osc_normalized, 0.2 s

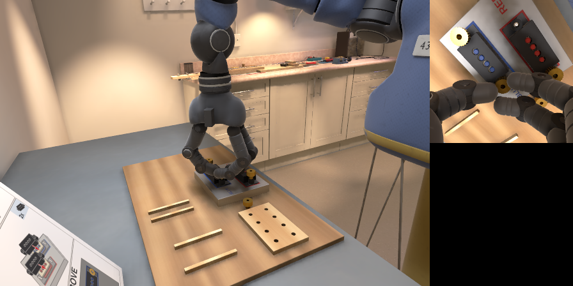R 582 -140 55, 0 0 -100, -78 63 0, 2, tips 0 -16 158, 15 16 160, -15 2 156. Camera 749 333 319, -30 -89 -36, -94 34 -6

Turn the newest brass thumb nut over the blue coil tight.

[0.006, -0.009, -0.001, -0.001, 0.000, -0.597, 1.00, 0.000, 0.000, 0.000, 0.000, 0.000, 0.000, 0.000, 0.000, 0.000]
